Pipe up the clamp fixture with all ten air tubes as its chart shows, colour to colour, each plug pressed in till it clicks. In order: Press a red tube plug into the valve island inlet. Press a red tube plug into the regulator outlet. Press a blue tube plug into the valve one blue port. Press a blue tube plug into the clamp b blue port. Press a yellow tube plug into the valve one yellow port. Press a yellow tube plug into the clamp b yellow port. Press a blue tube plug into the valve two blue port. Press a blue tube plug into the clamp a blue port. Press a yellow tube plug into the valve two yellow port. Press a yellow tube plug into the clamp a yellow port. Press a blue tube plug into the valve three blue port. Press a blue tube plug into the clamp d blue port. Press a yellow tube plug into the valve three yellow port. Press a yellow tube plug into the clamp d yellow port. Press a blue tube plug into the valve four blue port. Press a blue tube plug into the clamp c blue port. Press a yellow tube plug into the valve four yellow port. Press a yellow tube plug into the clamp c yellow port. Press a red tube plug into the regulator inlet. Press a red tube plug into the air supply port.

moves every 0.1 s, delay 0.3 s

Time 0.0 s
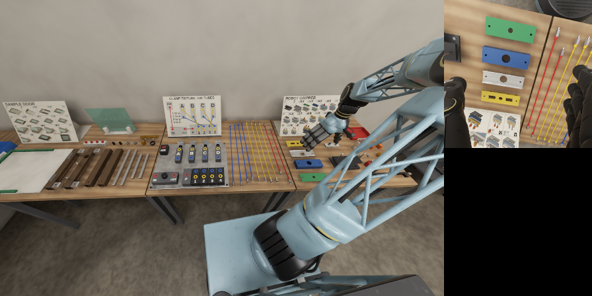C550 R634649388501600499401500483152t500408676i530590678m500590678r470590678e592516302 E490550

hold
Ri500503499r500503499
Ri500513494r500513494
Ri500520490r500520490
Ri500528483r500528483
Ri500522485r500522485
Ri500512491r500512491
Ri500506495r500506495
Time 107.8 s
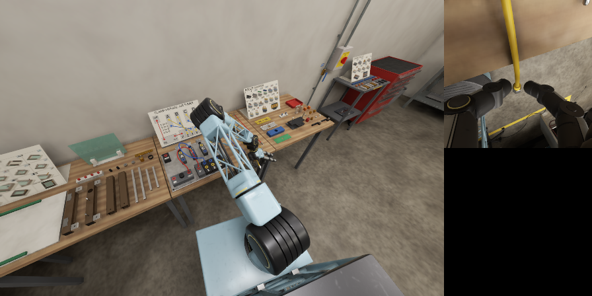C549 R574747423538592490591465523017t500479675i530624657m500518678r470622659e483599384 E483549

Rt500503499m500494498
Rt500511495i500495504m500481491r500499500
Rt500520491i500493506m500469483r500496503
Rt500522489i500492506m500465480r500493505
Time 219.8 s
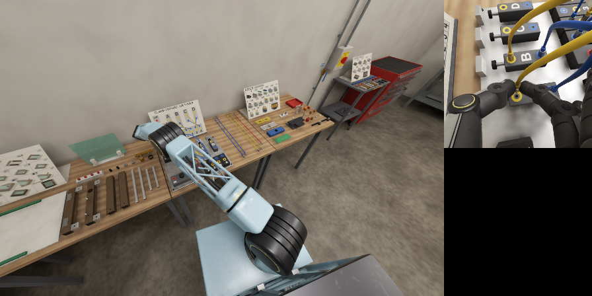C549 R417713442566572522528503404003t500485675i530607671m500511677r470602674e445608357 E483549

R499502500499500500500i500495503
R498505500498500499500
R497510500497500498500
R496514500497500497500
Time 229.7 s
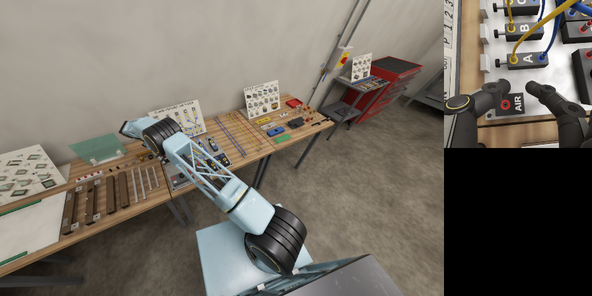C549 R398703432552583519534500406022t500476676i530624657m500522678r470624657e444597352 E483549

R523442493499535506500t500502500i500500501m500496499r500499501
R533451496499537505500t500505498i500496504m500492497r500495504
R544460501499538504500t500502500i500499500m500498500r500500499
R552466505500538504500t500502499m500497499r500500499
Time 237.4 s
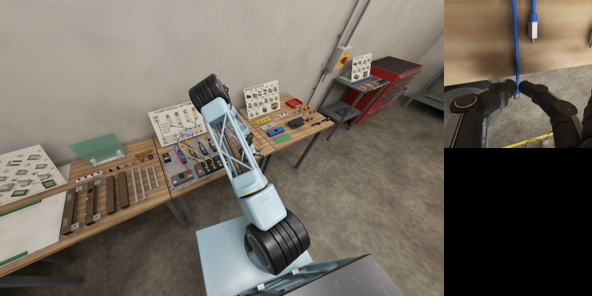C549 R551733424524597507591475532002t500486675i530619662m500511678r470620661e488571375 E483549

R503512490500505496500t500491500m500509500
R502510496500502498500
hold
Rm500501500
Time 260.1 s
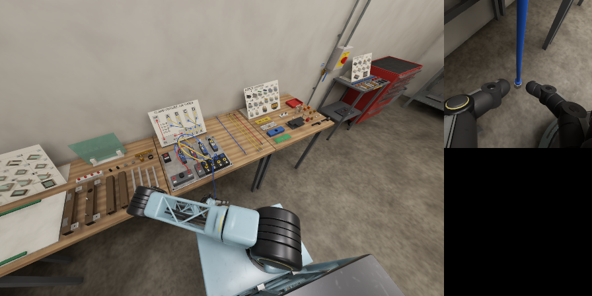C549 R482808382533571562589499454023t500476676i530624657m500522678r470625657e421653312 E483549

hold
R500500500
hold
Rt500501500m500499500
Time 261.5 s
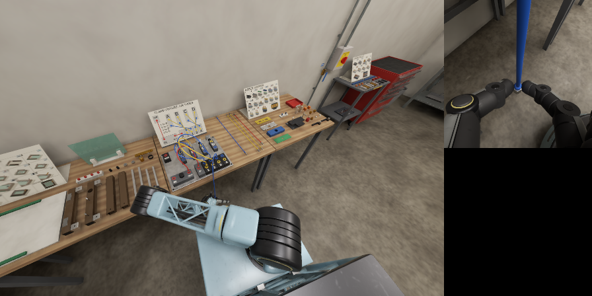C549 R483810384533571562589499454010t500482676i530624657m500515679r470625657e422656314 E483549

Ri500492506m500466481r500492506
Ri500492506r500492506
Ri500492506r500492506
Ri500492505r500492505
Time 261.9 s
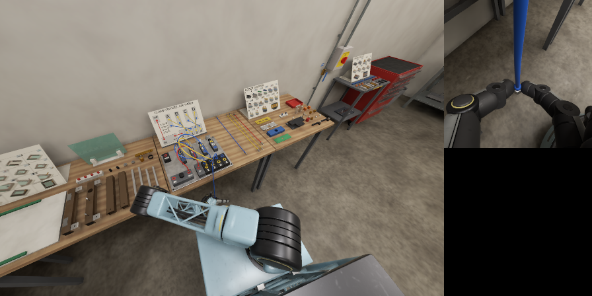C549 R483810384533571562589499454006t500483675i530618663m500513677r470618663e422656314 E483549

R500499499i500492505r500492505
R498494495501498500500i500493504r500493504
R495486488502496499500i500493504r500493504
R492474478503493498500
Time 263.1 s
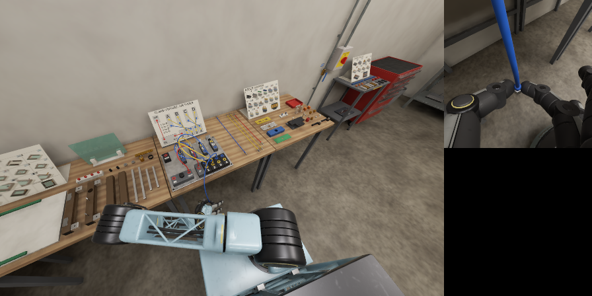C549 R473778362521563575596500473006t500484675i530597675m500513677r470595676e414635287 E483549

R487453502497515501500e512434514
R489455503496515501500e517434526
R490456504496515502500e522435536
R490457506496515502500e528436545
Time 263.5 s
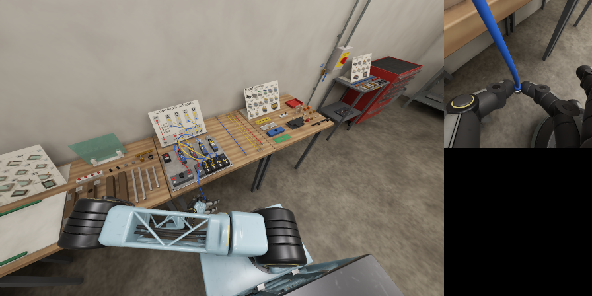C549 R468759359530565570592500461006t500484675i530594676m500513677r470595676e414608281 E483549

R492456508496516502500
R495454510496517503500
R497452512496519504500
R499451514496520504500
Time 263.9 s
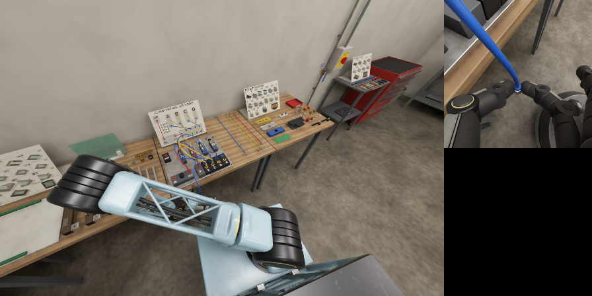C549 R464739360542570557580500440006t500484675i530594676m500513677r470594676e423581294 E483549

R503449520496521504500
R507447524496523504500
R511443529496526505500
R516440532497528506500
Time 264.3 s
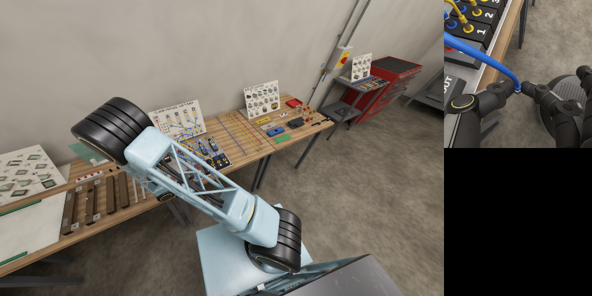C549 R463719365551575541562501421006t500484675i530594676m500513677r470594676e442557313 E483549

R518437536498529506500e558464519
R519434539498532507500e555469513
R518433542498534507500
R514438547499535508500
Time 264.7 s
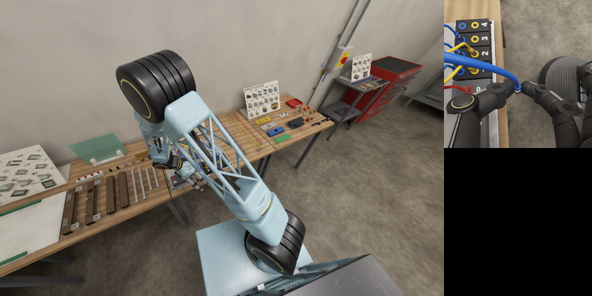C549 R469695376556581518529501404006t500484675i530594676m500513677r470594676e466538326 E483549

R509445551501537508500
R503453555502538508500
R499461557503539507500
R498468557503539506500
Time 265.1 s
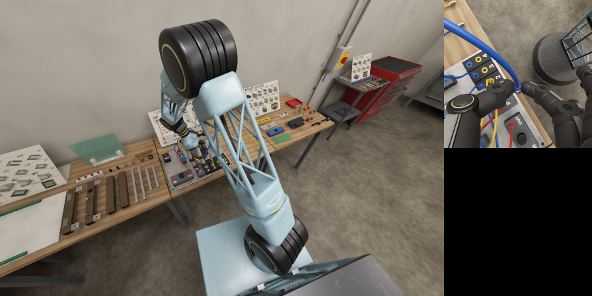C549 R475668393548587491481500402006t500484675i530594676m500513677r470594676e487527331 E483549

R498475553503539505500
R499484546502540503500e502520528
R501492539501540501500
R503501532498540499500
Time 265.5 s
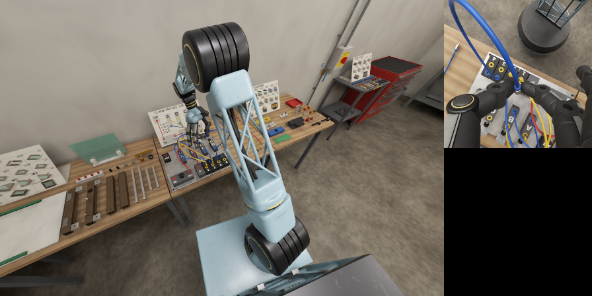C549 R474652415529592473432500427006t500484675i530594676m500513677r470594676e495530341 E483549

R506507528496540499500
R507510526495540500500
R507510525495540501500
R507512524495540501500
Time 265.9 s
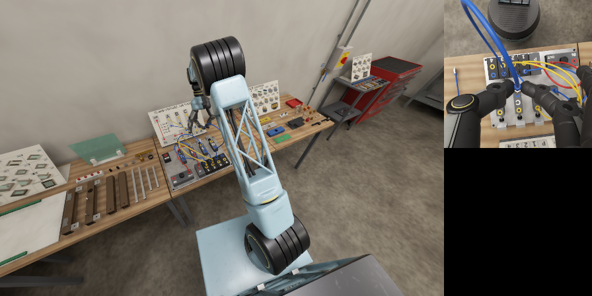C549 R474650429510592462403501476006t500484675i530594676m500513677r470594676e496538353 E483549

R508515524495540502500e513515519
R509523525494539504500e515517521
R510533526492538506500
R513545528491538507500
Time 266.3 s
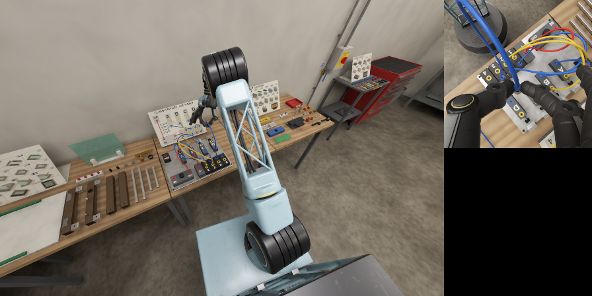C549 R476655439486589456406501533006t500484675i530594676m500513677r470594676e500547363 E483549

R515554528491537509500
R514559524493534510500e527530528
R513558521495530510500e525529524
R511554514497523508500e521527520
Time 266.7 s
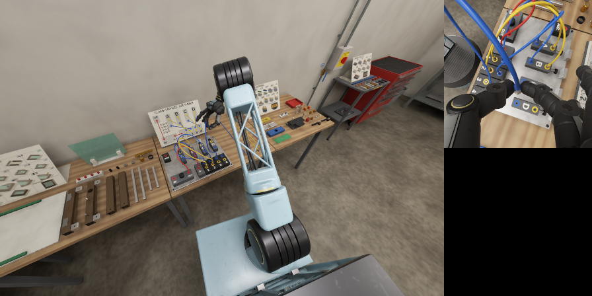C549 R479670450457582462436502577006t500484675i530594676m500513677r470594676e507556373 E483549

R509550508498516506500e517526517
R506544502500509504500e511523514
R504540499e506521511
R503534498e503519509
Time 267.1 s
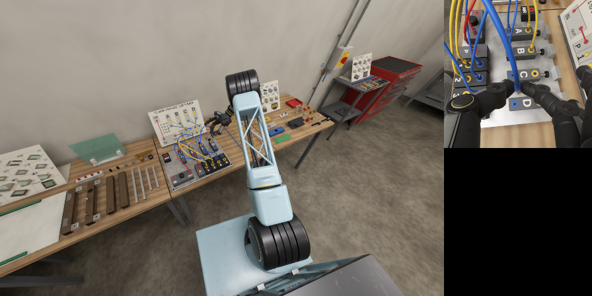C549 R483693457436573476468503595006t500484675i530594676m500513677r470594676e517569384 E483549

R503528497
R502518498
R501511498
hold
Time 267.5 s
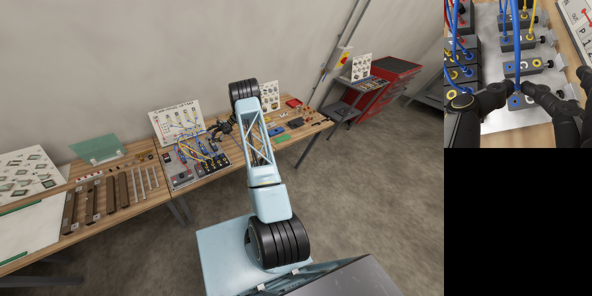C549 R485709457433571479473502596006t500484675i530594676m500513677r470594676e520578389 E483549

hold
R500500500
hold
hold
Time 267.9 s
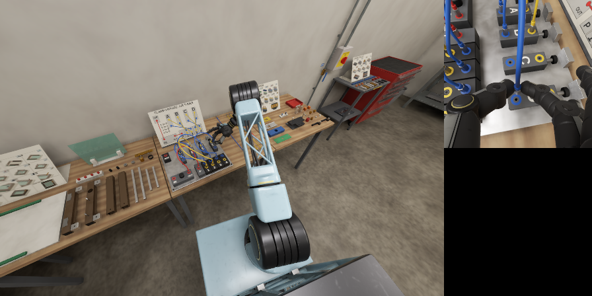C549 R485713456433571480473502596006t500484675i530594676m500513677r470594676e521581390 E483549

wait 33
Rt500523489m500467482
hold
R500500500
R501503500
R503507500499500500500
R505512501499500501500
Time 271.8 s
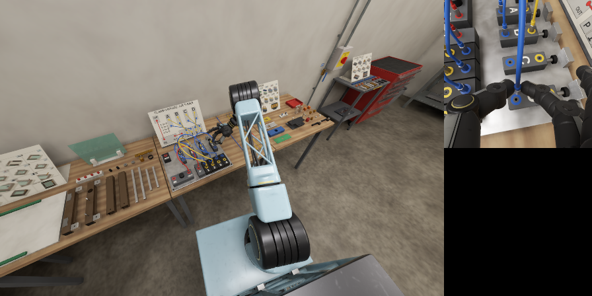C549 R485713456433571480473502596006t500484675i530594676m500513677r470594676e521581390 E483549

R506515501
R505514501499500501500
R503512500
R501511500
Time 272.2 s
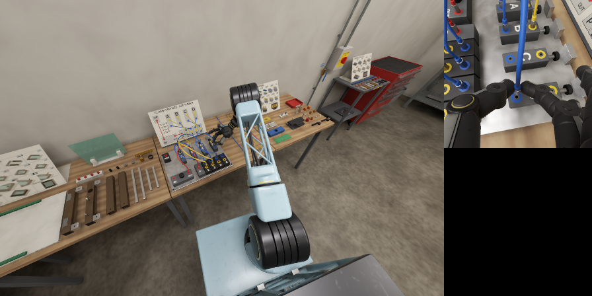C549 R486717457432571479473503596006t500484675i530594676m500513677r470594676e522584391 E483549

R500510500
R500509500
R500510500
R500510499e496506501
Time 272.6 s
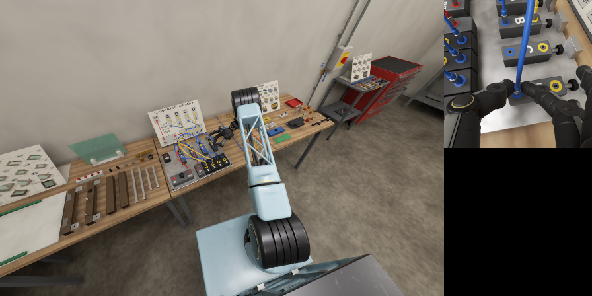C549 R488722457432570478473503596006t500484675i530594676m500513677r470594676e523589393 E483549

R500509499
hold
hold
R500504500t500512495m500482492
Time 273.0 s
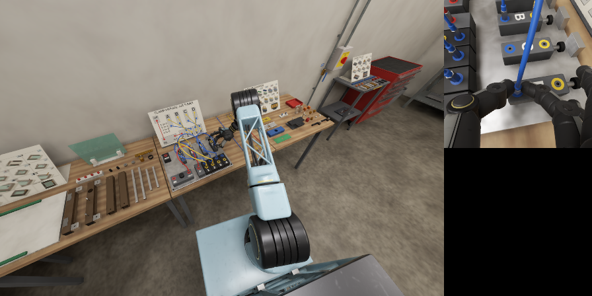C549 R487724457432570478473503596006t500484675i530594676m500513677r470594676e523591394 E483549

R499501500t500501500m500499500
Rt500499500m500501500
hold
Rt500500499
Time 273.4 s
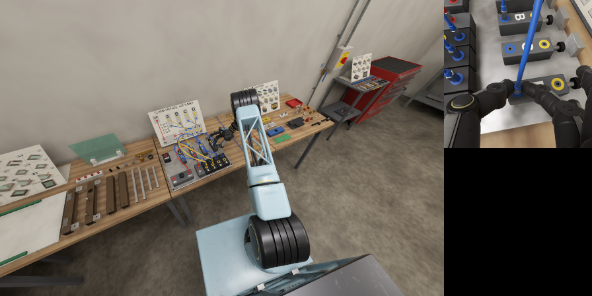C549 R488724457432570479473503596007t500484675i530594676m500514677r470594676e523591394 E483549

Rt500499500m500500499
Rt500496500m500504500
hold
hold
R502498500i500514493m500503500r500514493
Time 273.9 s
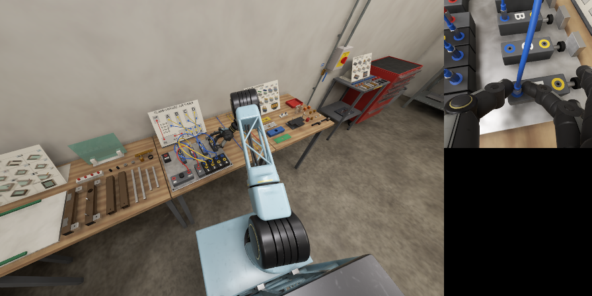C549 R487724457432570479473503596011t500481675i530594676m500515677r470594676e523591394 E483549

R503497501t500499500i500517491r500517491
R506494502i500517490r500517490
R509490504t500499501i500516489m500501501r500516489
R515483508501500499500i500514490r500514490
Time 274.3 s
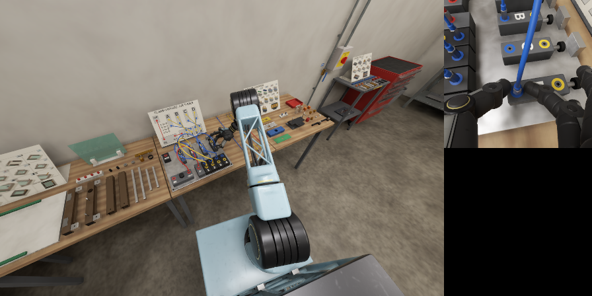C549 R488724457432570478473503596018t500478675i530597675m500519678r470597675e523591394 E483549

R519478513502500498500i500510492r500510492
R523473518502501498500i500505495
R526471522502503497500m500499500r500503497
R529470527502506495500t500501500i500502498e506487496
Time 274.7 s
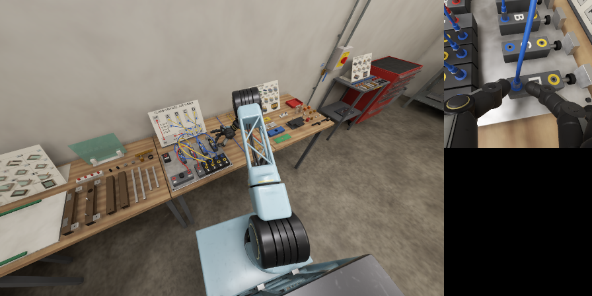C549 R492720459432570479473503596021t500477676i530619662m500521678r470619662e525589393 E483549

R530472532502510493500t500502500m500498500r500504497e502487495
R530475538502516491500t500504499i500499501m500495498r500502498e500487495
R531479541502521490500t500502500i500500501m500498500r500502498e498488495
R534484538501524488500t500502499m500497499e493488494
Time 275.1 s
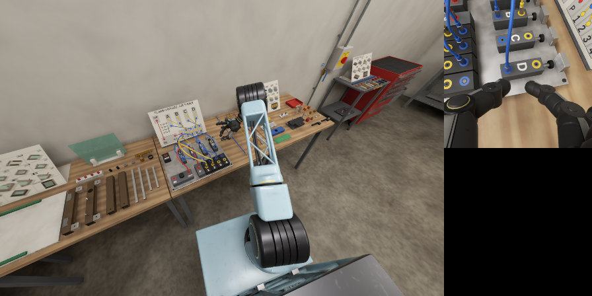C549 R501710466434574483476501597021t500477676i530623657m500521678r470621660e528583392 E483549

R537489533500527487500t500505498i500497503m500494498r500498502e488489494
R542493525498529486500t500503500i500500499m500498500r500501499
R547498517497529485500t500503499i500499501m500495499r500499501
R551502508495528485500t500499501i500502498m500502501r500501499
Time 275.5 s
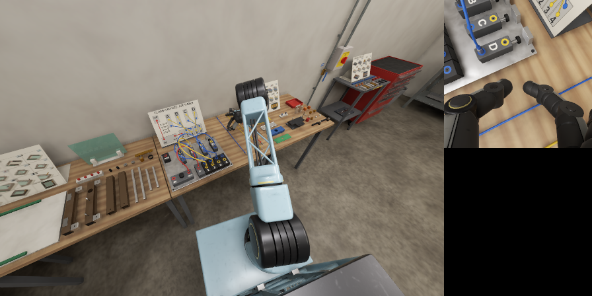C549 R516699484445583502506501600015t500479676i530625657m500518678r470624658e527578390 E483549

R552505501494528485500t500502501m500499501
R550510495493527485500t500501500i500499500m500498500r500502498e477508500
R545515490493526485500t500508497i500494505m500488495r500498501e472515502
R538522485494525484500t500501500i500501499m500499500r500502498
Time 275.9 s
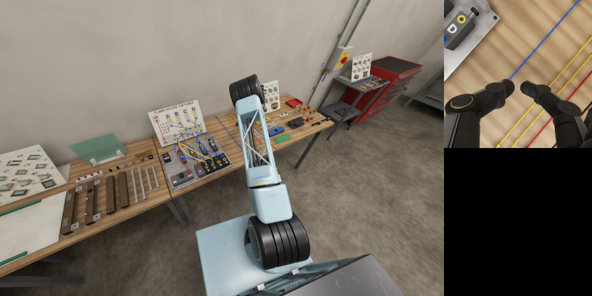C549 R533697492463592515541501591008t500482675i530624658m500514677r470622659e522576388 E483549

R530528482494522484500t500503501m500499502
R520533480495518485500
R513537481496514487500t500503501m500498501
R507535486497509491500t500504500m500496500
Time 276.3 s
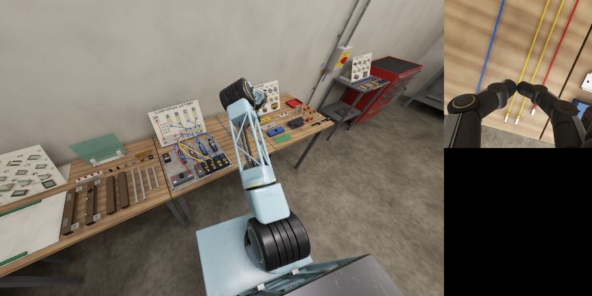C549 R556704489492599515575496566000t500486674i530621660m500508675r470619662e513581389 E483549

R504529491498505494500t500502499m500496498
R502520495t500508496i500497503m500487494r500501499e491518502
R500513498t500511495i500493506m500483492r500495504
R500506500t500504499i500493506m500493498r500489509
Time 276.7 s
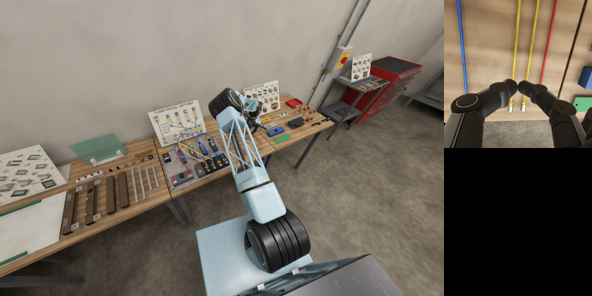C549 R563717482511599508586486549000t500488676i530624657m500509678r470621660e503592390 E483549

Rt500502500i500492506m500496499r500492506
Rt500501499i500492506m500497499r500499501
Ri500492506r500503498
Ri500494504r500502498
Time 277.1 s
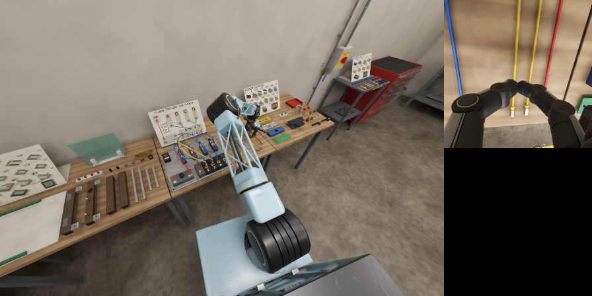C549 R563723481513599507587485547000t500489675i530619661m500507677r470615665e500597391 E483549

R500504500500501500500t500502499i500497502r500502498
R501510500r500502498
R501518500i500501500
R502523500500501500500
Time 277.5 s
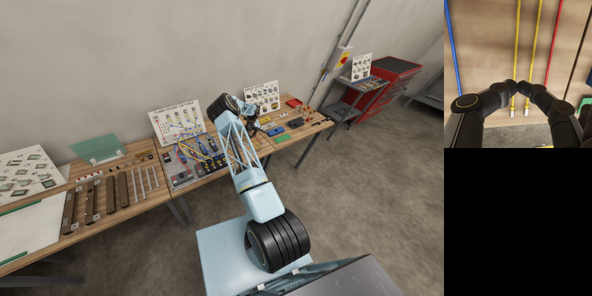C549 R563723481514599507587485547000t500488675i530610668m500508678r470614666e500597391 E483549

R502525500
R502523500i500501499
R501517500i500502498
R500511499i500501499
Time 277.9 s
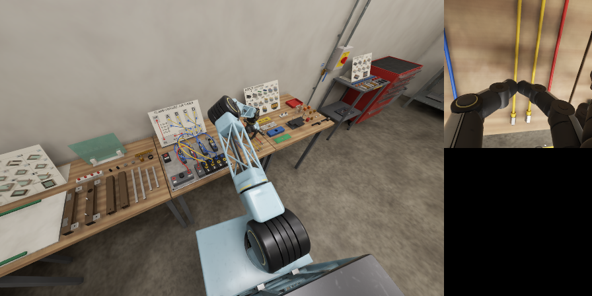C549 R563728481514599507587485547000t500488675i530610668m500508678r470610669e501602392 E483549

R502506495i500499500
R505505490t500503499i500494504m500494497r500503498
R511505481t500510496i500496503m500482491r500504497e497492497
R515504473t500517491i500495503m500471482r500503498
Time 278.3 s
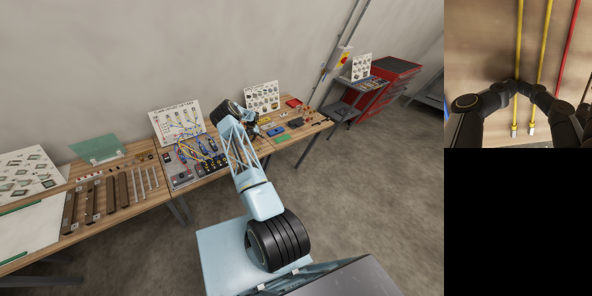C549 R564737481514599507587485546000t500488675i530612667m500508678r470610669e503606394 E483549

R518504467t500520489i500495503m500466479r500499500
R519503465500501500500i500494503r500498501
R519503464i500493503r500497502
R518503465t500519490i500494503r500493504e505484497
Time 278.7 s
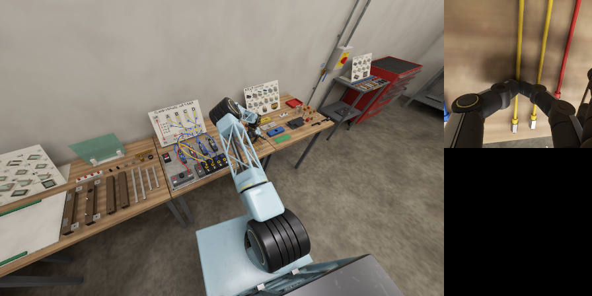C549 R568737475514599507587485546000t500491674i530607670m500508677r470612668e503603393 E483549

R518503466i500494503
R517502467m500466479
R514502473t500520490m500465479r500495503
R509503482r500495503
